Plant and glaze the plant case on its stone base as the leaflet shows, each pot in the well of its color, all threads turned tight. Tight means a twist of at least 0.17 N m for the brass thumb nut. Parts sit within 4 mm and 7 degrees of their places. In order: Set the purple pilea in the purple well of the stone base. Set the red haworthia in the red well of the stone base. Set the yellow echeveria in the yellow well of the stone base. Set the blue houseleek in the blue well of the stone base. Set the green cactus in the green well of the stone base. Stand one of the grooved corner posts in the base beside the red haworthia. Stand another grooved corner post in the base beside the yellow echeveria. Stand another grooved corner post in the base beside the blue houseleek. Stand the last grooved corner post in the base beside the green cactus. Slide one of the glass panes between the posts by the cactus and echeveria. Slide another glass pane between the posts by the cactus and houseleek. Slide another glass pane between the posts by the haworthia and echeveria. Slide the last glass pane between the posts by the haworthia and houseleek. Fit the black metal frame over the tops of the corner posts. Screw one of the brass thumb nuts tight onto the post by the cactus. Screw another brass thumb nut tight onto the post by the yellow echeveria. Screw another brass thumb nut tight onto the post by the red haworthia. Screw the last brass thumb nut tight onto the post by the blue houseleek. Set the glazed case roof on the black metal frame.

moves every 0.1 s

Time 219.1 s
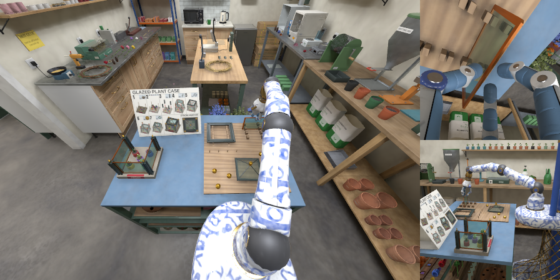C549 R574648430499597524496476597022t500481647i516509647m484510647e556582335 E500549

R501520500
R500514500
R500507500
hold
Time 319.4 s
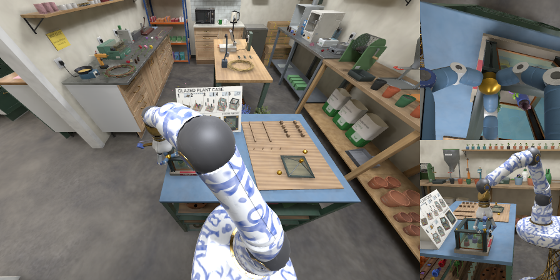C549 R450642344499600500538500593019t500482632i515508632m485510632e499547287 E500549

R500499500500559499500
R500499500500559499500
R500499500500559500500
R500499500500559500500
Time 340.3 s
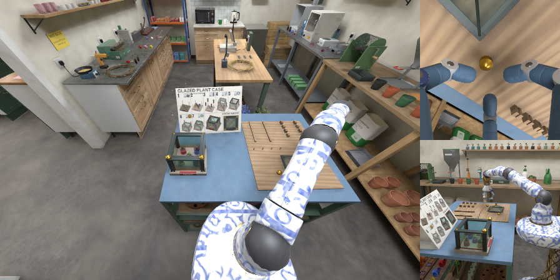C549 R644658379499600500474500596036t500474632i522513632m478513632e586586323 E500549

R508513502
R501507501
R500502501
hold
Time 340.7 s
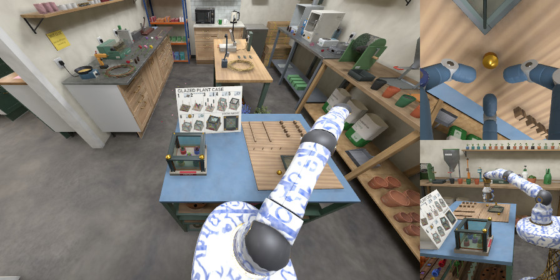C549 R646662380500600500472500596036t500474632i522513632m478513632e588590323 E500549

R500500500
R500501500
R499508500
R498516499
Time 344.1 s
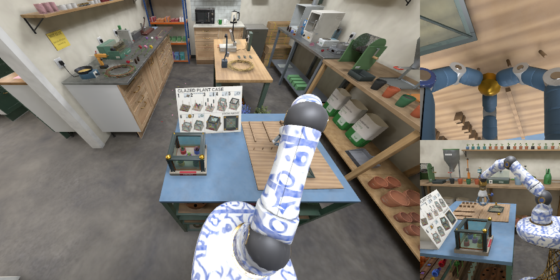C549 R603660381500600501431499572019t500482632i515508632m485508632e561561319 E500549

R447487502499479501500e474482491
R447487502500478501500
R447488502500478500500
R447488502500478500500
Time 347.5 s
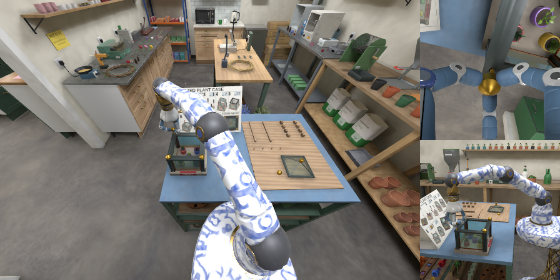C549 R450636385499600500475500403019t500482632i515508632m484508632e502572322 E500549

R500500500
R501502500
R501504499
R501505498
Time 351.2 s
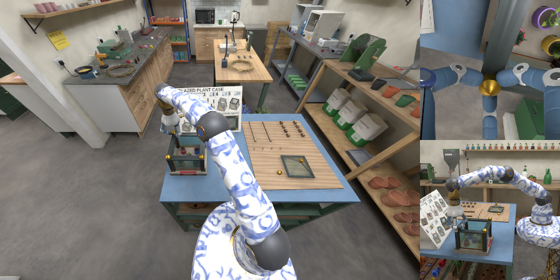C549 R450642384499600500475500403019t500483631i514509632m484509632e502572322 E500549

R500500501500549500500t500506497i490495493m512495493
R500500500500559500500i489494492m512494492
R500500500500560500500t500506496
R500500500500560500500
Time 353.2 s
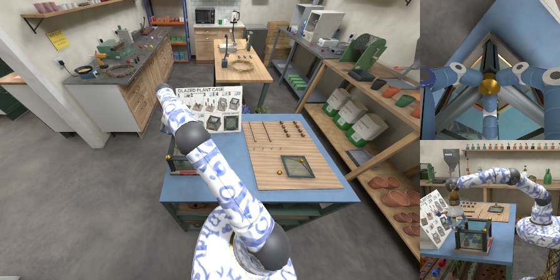C549 R450642384499600500599501512019t500482632i515508632m485509632e489573312 E500549

R501500500500559499500
R501500500499559499500
R501499500500555500500
R501499500500535500500
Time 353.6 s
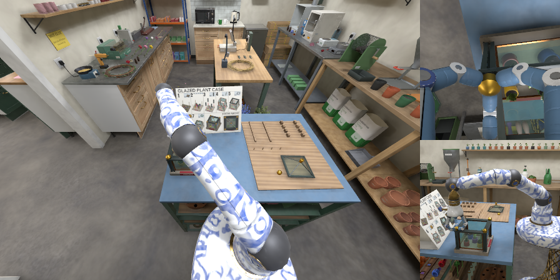C549 R450642384498600500574501433019t500482631i514508632m485509632e486574311 E500549

R501499500500513499500
hold
Rm512493491
R501500500500499500500t500505497i491498494m509494494
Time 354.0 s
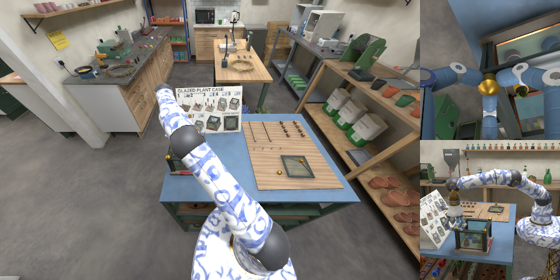C549 R450642384499600501566501425019t500482631i514508632m485509632e486575311 E500549

R501500500500497500500t500502499i497499498m503498498
R500500500500492500500t500499500i501500500m500500501
R500500500500473500500t500499500i501501500m499501500
R500500499500454500500t500498500i502501500m499501500
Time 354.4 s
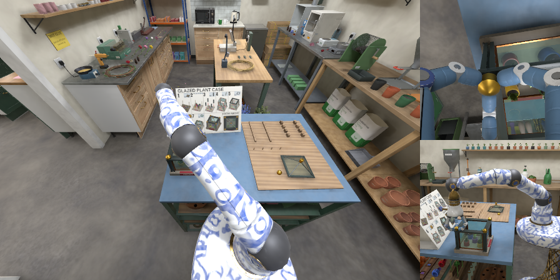C549 R450642384499600500584501446022t500481632i515509632m483509632e486575311 E500549

R500500499500445500500t500497500i502501500m499502500
R500499499501443500500t500496500i503501500m498502500
R500499500501443501500
R500499500500443501500t500499500
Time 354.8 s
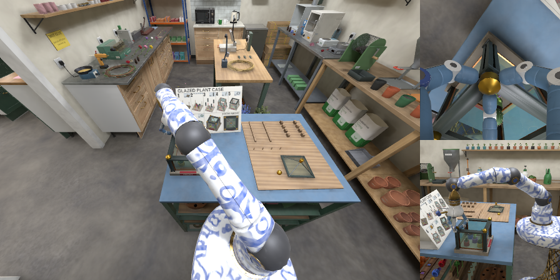C549 R450642384499600501599501517028t500477632i518510632m481511632e489573312 E500549

R500500500500443500500i502501500
R501499500501443500500m499501500e504498502
R500499500501443500500
R500499500500443500500
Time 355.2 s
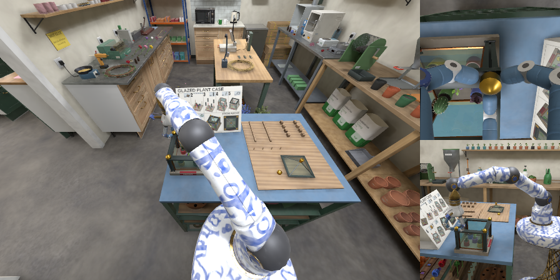C549 R450642384499600501543500590030t500477632i520511632m480511632e491572314 E500549

R500500501500444500500
R500500500500444501500i501501500
R500499499500443501500t500499500
R501499500500443500500t500499501
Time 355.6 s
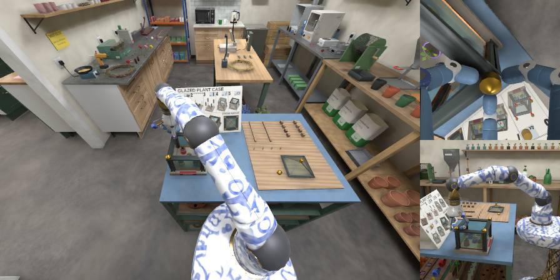C549 R450642384498600500461499592031t500477632i520512632m480512632e495571316 E500549

R500500500501444500500
R500500500501443500500
R500499500500443500500
R501499500500443500500
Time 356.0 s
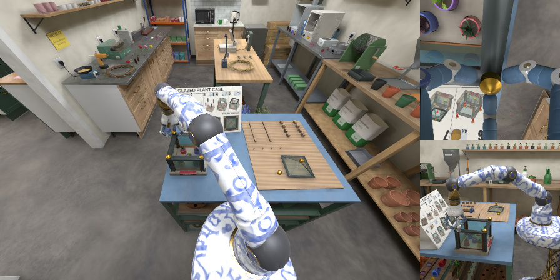C549 R450642384499600500405499531032t500476633i521512632m480512632e497571318 E500549

R500500500500444500500
R500499500501444500500
R500500500501443500500
R500500500500443500500
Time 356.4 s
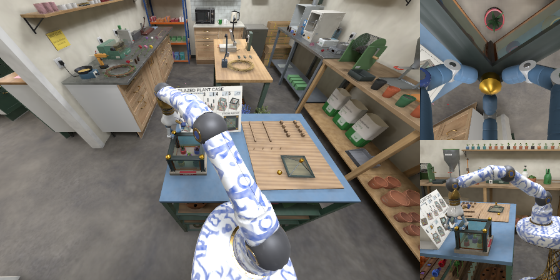C549 R450642384499600501414499450032t500476633i521512632m480512632e500571320 E500549

R501500500500443500500e503500503
R500500500501443500500
R500499499501443500500
R501499500500444500500
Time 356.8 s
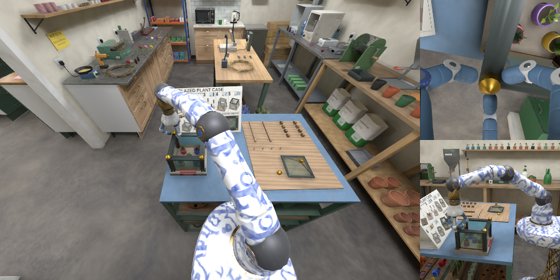C549 R450642384499600501481500402032t500476633i521512632m480512632e502571321 E500549

R500500500500443500500
R500500500501447500500
R500499500501467500500
R501499500500488500500
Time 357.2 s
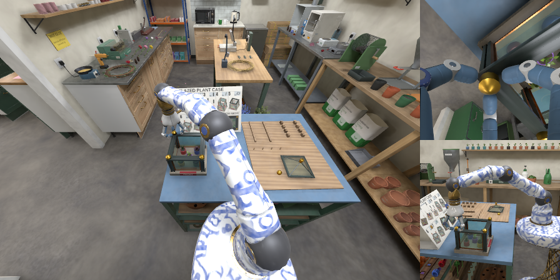C549 R450642384499600501540501408032t500476633i521512632m480512632e504572323 E500549

hold
hold
R500499500500502500500t500503500i498499500m502499500
R499499500500503500500t500505500i496498500m504498500
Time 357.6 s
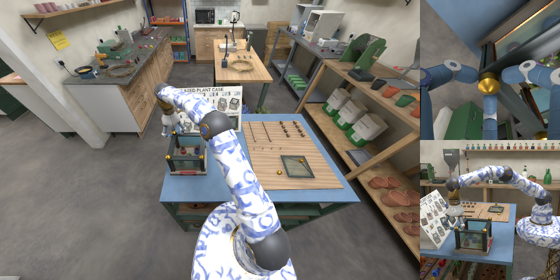C549 R450642384499600500539501408030t500477633i520511632m481511632e505572323 E500549

R499499500500504500500t500505500
R500499500500508500500t500504500i496498500m504498500
R500500500500526500500t500504500i496498500m504497500
R500500499500546500500t500499500m500499500
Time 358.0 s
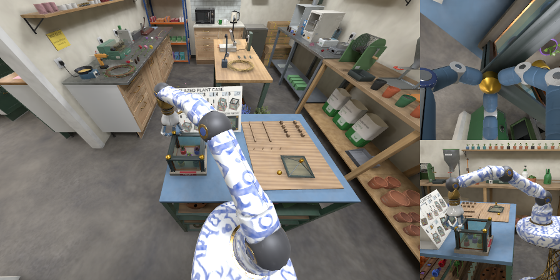C549 R450642384499600501512501401021t500482633i516509633m484510633e504572323 E500549

R501500499500555500500t500501498i498499498m503498498
R500500500499556500500t500504496i493497495m507495494
R500500501499557500500t500509494i489495492m512493491
R500499501500556500500i488494492m512492491
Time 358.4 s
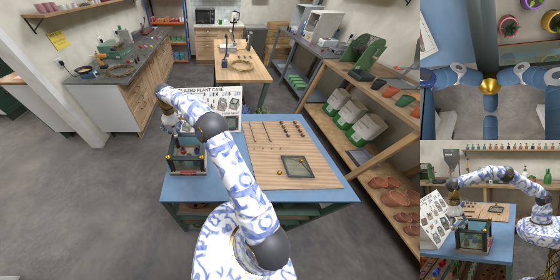C549 R450642384499600500434499425019t500483631i516508631m485510632e501572321 E500549

R500498500500557500500m511492492
R500498500500557500500t500507496
R500498500500556500500i489495493
R501498500500557500500
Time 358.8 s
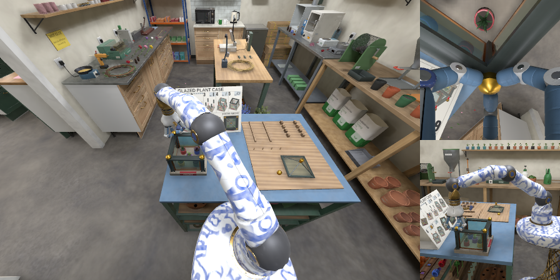C549 R450642384499600501400499499019t500482632i515508631m485509632e499571319 E500549

R501499500499557500500
R501499500499557500500
R501499500499556500500
R501499500500557500500
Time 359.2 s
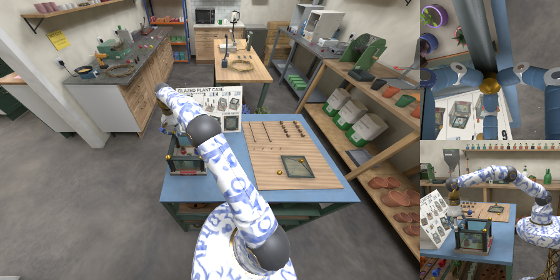C549 R450642384499600500433499574019t500483632i515508631m485509632e496571317 E500549

R501499500500556500500
R501499500500556500500
R501499500499557500500
R501499500499557500500
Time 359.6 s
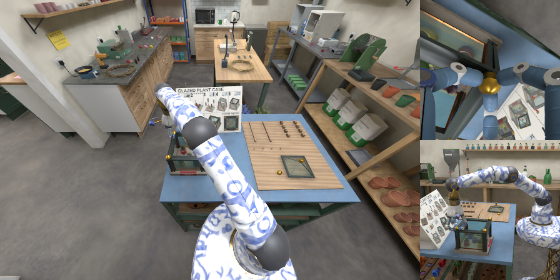C549 R450642384499600500511500599019t500482632i516508631m485509632e494571315 E500549

R501499500500557500500
R501499499500557500500e491501493
R501499499500557500500
R501499499499556500500
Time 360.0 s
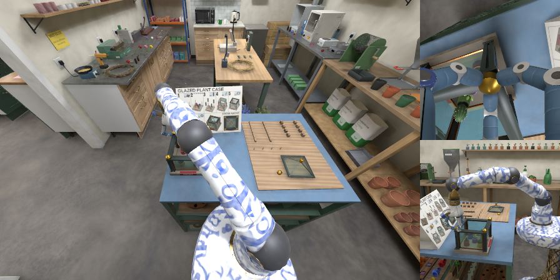C549 R450642384499600501582501557019t500482632i516508631m485509632e490572313 E500549

R501499500499556500500
R501499500500556500500i488496493m510491492
R501499499500557499500
R500499499499557500500
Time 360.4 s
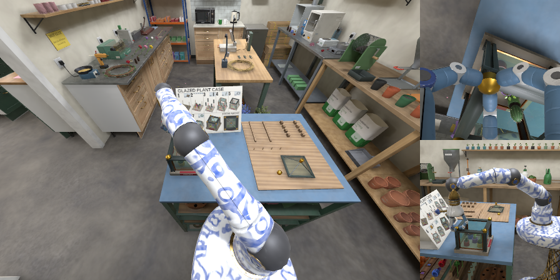C549 R450642384499600500597501477019t500482632i515508631m485509632e488573311 E500549

R500499499499556500500
R500498499500552499500
R500498500500533499500
R500499500500512500500
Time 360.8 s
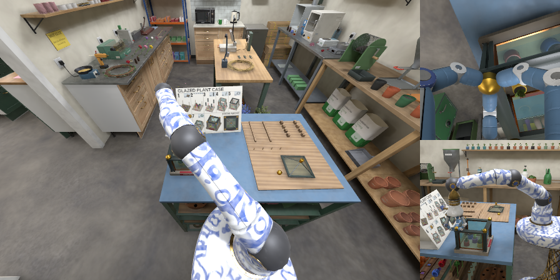C549 R450642384499600500567501426019t500482632i515508631m484509632e486575311 E500549

hold
R500498500500500500500
hold
Rt500506497i492496495m509494494
R500499499500498500500t500502499i497499498m503498498
R500499499500492500500t500499500i501500500m499500500
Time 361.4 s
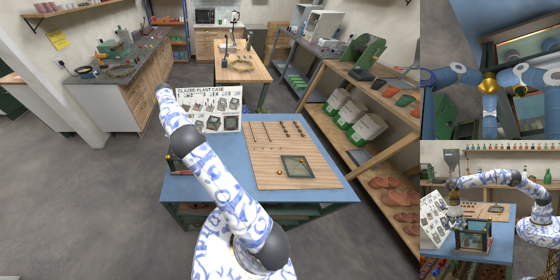C549 R450642384499600500569501427020t500482632i515509631m484509633e486575310 E500549

R500499499500473500500t500498500i501501500m499501500
R501499500500454500500t500498500i502501500m499501500
R501499500501445500500t500498500m498502500
R500499500501444501500t500497500i503501500m497502500
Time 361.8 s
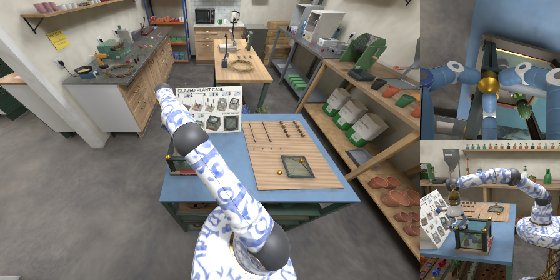C549 R450641384499600501599501485025t500479632i517510632m482510633e488573311 E500549

R500499499500443501500
R500500500500443500500e504499502
R500500500501443500500i501501500
R500500500501443500500
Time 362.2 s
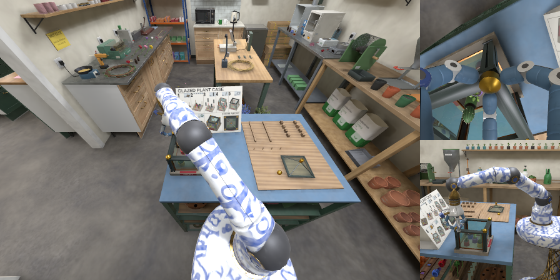C549 R450642384499600501576500565030t500477632i519511632m480511633e490572313 E500549

R501499500500444500500i501501501
R501499500500444500500
R500500500500443500500
R500500500500443500500
